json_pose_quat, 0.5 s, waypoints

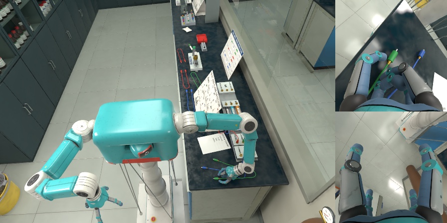R 401 -120 1290, 0 0 -100, 0 100 0, 126, tips 0 -73 123, 72 0 123, 0 72 123, -72 0 123. L 121 468 871, -3 -72 -70, -3 -70 72, 0, tips 0 -17 96, 20 0 123, 0 17 69, -20 0 123. Base. Camera 731 227 2226, -67 -5 -74, 3 100 -8
{"right": {"position": [0.401, -0.120, 1.290], "rotation": [0.001, 0.000, -1.000, 0.000], "gripper": 0.126, "thumb": [0.000, -0.073, 0.123], "index": [0.072, 0.000, 0.123], "middle": [0.000, 0.072, 0.123], "ring": [-0.072, 0.000, 0.123]}, "left": {"position": [0.121, 0.468, 0.871], "rotation": [0.388, 0.921, -0.020, -0.006], "gripper": 0.000, "thumb": [0.000, -0.017, 0.096], "index": [0.020, 0.000, 0.123], "middle": [0.000, 0.017, 0.069], "ring": [-0.020, 0.000, 0.123]}, "base": [0.000, 0.000, 0.000]}

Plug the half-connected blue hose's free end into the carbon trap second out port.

{"left": {"position": [0.083, 0.444, 0.913], "rotation": [0.370, 0.925, -0.082, -0.018], "thumb": [0.000, -0.023, 0.085], "index": [0.021, 0.000, 0.123], "middle": [0.000, 0.018, 0.079]}}
